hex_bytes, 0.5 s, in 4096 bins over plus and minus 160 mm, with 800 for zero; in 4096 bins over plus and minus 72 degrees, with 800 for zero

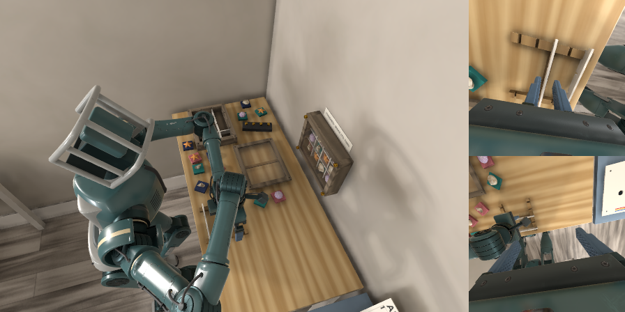R -2 859 422, 0 100 0, 28 0 -96, 110. L -43 1111 563, 0 100 0, -97 0 -26, 24. Base. Camera 1180, 0 78 62, 100 0 0

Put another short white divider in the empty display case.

8008008008008008000007FF80B9C7800800800C7D800800800
